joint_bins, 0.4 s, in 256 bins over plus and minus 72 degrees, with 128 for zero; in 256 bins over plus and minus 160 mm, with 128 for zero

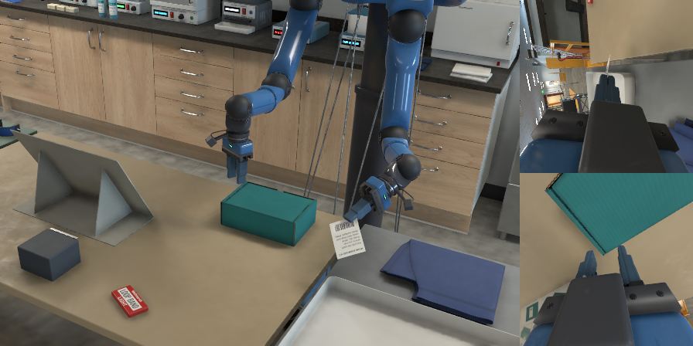R joints -26 43 60 0 -101 -150, 623 45 164, 3 1 -100, 7 100 1, 38. L joints 42 4 102 49 -66 -145, 555 440 173, 87 -13 -47, -47 7 -88, 0. Torso joints 727. Base. Camera 1701 1289 1007, -61 -65 -45, -74 68 3

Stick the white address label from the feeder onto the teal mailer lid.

129 128 127 128 128 128 103 111 116 142 124 129 133 0 128 128 128 128
